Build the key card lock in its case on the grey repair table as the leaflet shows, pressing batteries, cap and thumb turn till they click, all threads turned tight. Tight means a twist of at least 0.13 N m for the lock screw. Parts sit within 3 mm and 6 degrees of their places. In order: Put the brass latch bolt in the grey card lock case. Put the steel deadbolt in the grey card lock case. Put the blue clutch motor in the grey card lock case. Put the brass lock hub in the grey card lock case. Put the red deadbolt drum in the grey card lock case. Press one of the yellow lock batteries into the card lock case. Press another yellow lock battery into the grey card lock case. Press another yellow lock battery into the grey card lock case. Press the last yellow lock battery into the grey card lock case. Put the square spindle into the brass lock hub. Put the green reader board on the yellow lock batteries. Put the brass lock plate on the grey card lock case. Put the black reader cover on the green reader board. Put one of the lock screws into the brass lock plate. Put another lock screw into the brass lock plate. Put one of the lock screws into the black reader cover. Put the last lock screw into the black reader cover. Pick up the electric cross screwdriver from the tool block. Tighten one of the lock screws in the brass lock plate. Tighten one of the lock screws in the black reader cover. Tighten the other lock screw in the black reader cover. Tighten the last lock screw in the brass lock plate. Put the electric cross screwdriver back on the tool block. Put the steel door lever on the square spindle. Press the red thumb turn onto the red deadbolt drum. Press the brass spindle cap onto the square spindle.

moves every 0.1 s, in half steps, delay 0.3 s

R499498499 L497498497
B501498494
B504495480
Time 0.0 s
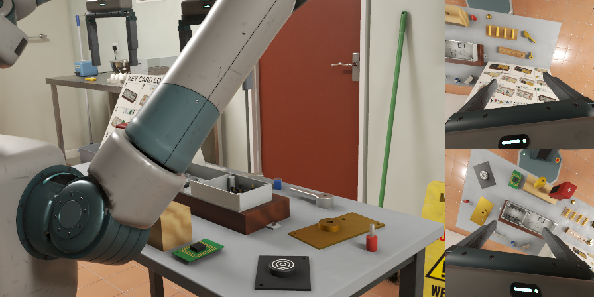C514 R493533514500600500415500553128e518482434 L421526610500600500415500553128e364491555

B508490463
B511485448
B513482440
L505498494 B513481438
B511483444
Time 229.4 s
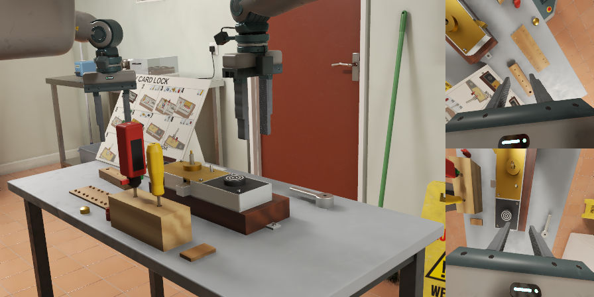C514 R516563520499600500577501564053e553475445 L424572578500600500402500480054e344476588

R615580519
R606588519503502497500
R590592514
R570590512
R545576507
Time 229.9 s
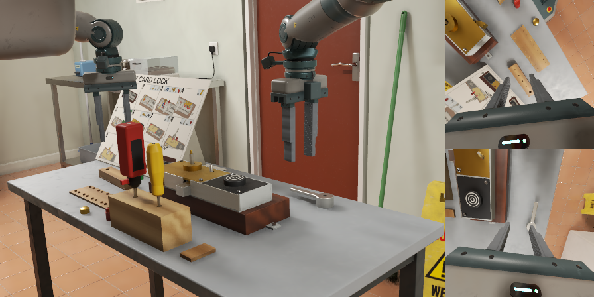C514 R540579524499600499578501563053e552483444 L424572578500600500402500480054e344476587

R524556504
R508532501
hold
hold
R499500498
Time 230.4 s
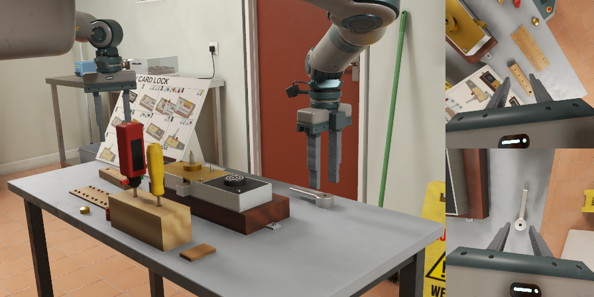C514 R550593526500600500578500563053e548492447 L424572578500600500402500480054e344476587

hold
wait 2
R500516497500498500500
R500534497499496498500
R500546497
R500544497
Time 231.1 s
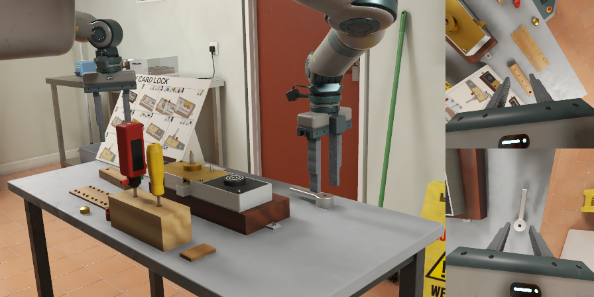C514 R550594526500600500578500563053e548493447 L424572578500600500402500480054e344476587

R500530497
hold
hold
hold
hold
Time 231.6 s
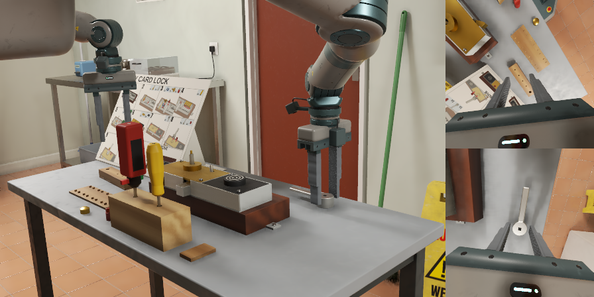C514 R550602526501600500577500564053e544497449 L424572578500600500402500480054e344476587

R497498497501500502478
hold
hold
R499498496500500500500
R499492496
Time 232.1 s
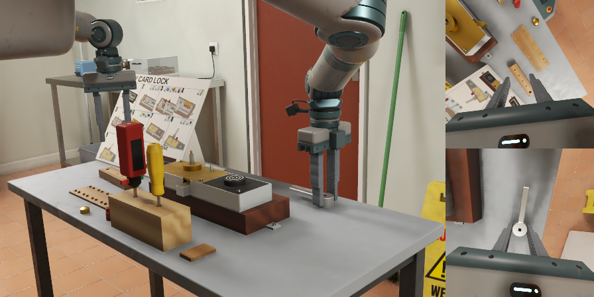C514 R550602526500600500577500564039e544498449 L424572578500600500402500480054e344476587

R500482497
R490462500500506500500
R470438504500516500500
R442420512500534500500e514456507
R416416515501550502500e510458512
R397418520500564503500e501462523
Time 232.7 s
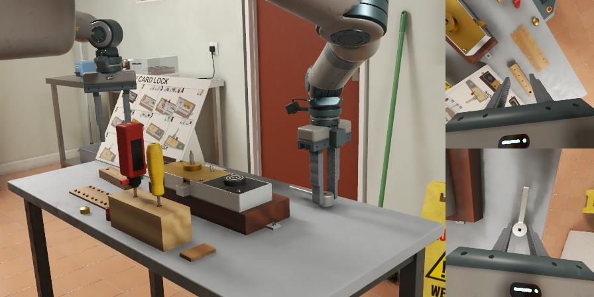C514 R550599526500600500578500563039e546495448 L424572578500600500402500480054e344476587

R386426522500572503500
R383430524498576501500
R380436524498582501500
R377438524500584500500
R374442524500586500500
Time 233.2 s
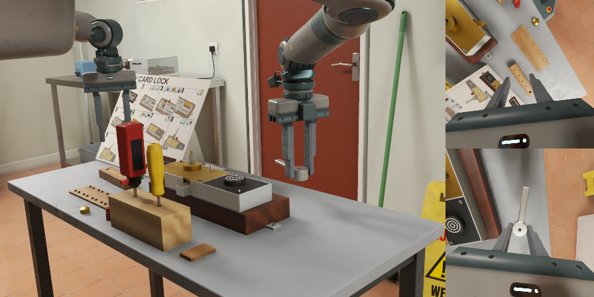C514 R529583531500600500597500524039e547487452 L424572578500600500402500480054e344476587

R371446526501584502500
R371450526501582502500
R370454525501580502500
R368458526500576500500
R373468525500568500500
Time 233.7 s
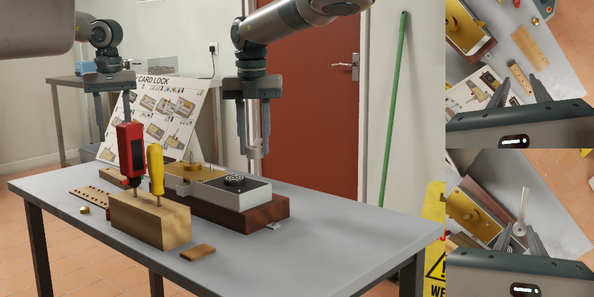C514 R504572537500600500594500466039e541486461 L424572578500600500402500480054e344476588

R381480523500554500500
R406496518501538502500
R435508512501522502500
R465514505
R484510500
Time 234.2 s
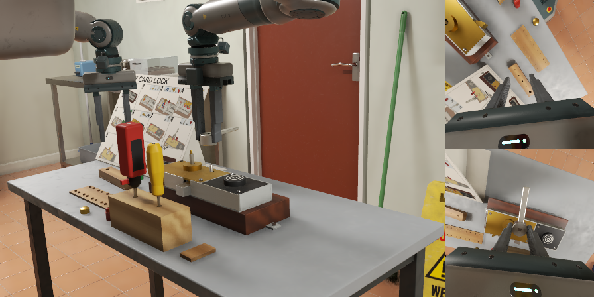C514 R480566542500600500570500429039e529487473 L424572578500600500402500480054e344476588

hold
hold
hold
R499510496
R499520496
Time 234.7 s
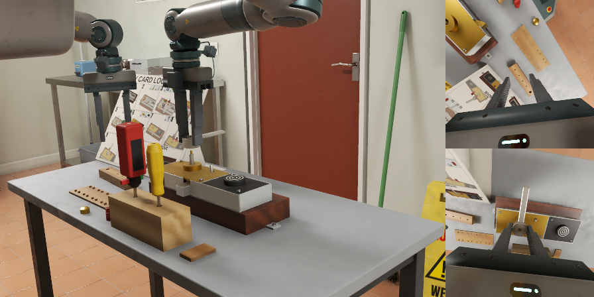C514 R475568543500600500567500426039e526489475 L424572578500600500402500480054e344476588

R499526496
R500524497
hold
hold
hold
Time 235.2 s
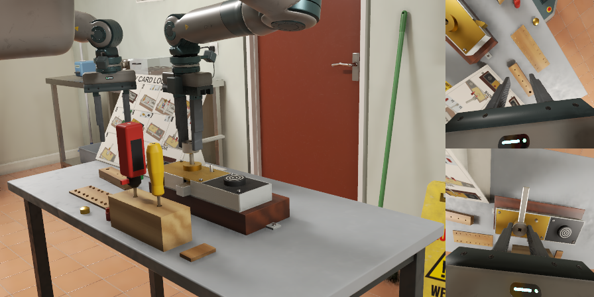C514 R475572543500600500567500426039e525492475 L424572578500600500402500480054e344476588

hold
R500510497
R500522497
R499528496
R500526497
hold
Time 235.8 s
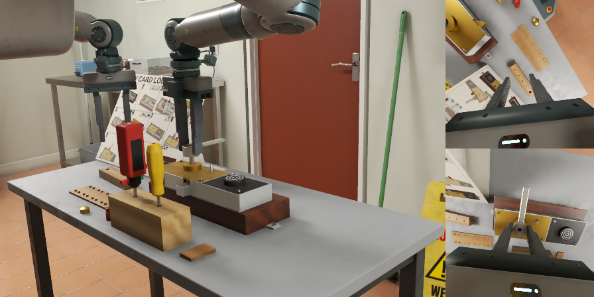C514 R475575543500600500567500426039e525493475 L424572578500600500402500480054e344476588

R500508497
hold
hold
R499498496500500500510
R499498496500500500506
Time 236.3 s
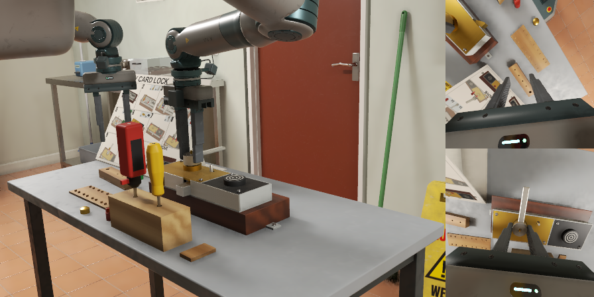C514 R475579543500600500567500426039e524495475 L424572578500600500402500480054e344476588

R499494496
R500476497
R497450497
R481424490502502499500e509458511
R461406478503502497500e507446518
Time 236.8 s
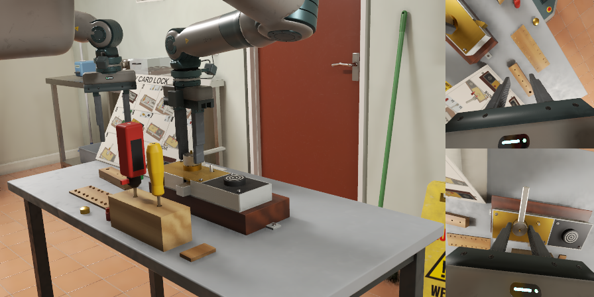C514 R475579543500600500567500426045e524495475 L424572578500600500402500480054e344476588

R437400464503504495500e498448523
R418402454505504493475e487452529
R403412448506506492500
R393424443507506489500
R385446439507508489500
